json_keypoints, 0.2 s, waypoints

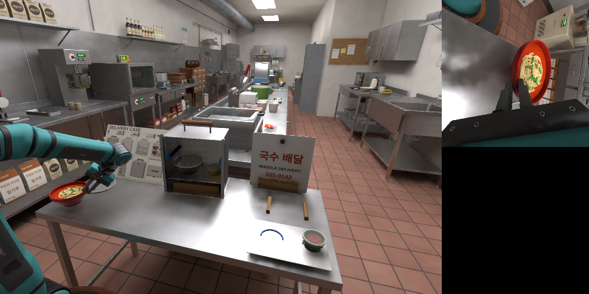R 428 21 78, -22 66 -71, -23 68 70, 13. Base. Camera -412 -630 634, 93 5 -36, 6 -100 1
{"arm": {"points": [454.2, -58.2, 164.0, 431.3, 10.2, 66.6, 423.7, 32.8, 90.0]}, "base": [0.0, 0.0, 0.000]}

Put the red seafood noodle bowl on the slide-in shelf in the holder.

{"arm": {"points": [430.7, -101.1, 167.2, 403.9, -28.2, 75.2, 399.1, -14.8, 89.4]}, "base": [-0.3, -0.1, 0.000]}
